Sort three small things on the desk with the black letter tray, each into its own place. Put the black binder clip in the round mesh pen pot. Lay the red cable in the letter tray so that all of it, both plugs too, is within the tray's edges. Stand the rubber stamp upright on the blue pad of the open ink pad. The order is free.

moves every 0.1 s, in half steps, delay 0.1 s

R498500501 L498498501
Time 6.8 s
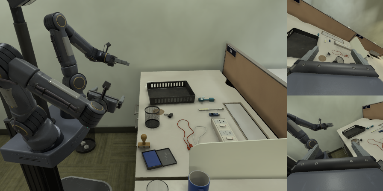C528 R463606459511515598594531485110e392553409 L473616584595524483494460408110e383545553

R502506503497500499500
R507516507493502500460
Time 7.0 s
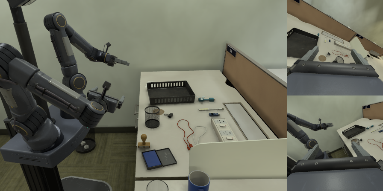C528 R463607460511516598594531484110e393553409 L473616584595524483494460408110e383545553

R517534515484504501460
R527556523476508503460 L497500499
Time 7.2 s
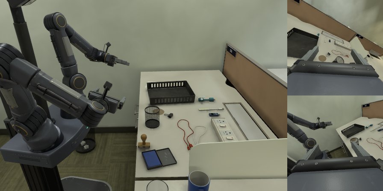C528 R465610461512521597594530482096e394553409 L473616584595524483494460408110e383545553

R534572528469510503470
R538582530466512502500
